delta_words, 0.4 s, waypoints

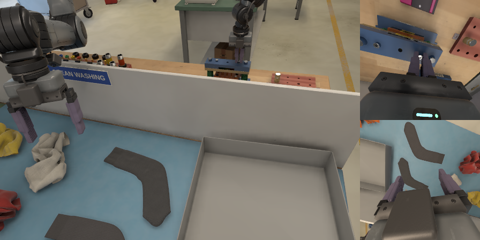R -300 341 376, 4 97 -24, -99 0 -16, 94. L 221 569 1031, 0 100 0, 97 0 -25, 10. Base. Camera 727, -6 66 75, 100 9 0

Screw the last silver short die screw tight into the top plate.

R right 0 L right 1 away 1 cw 55 close 10 B500500500
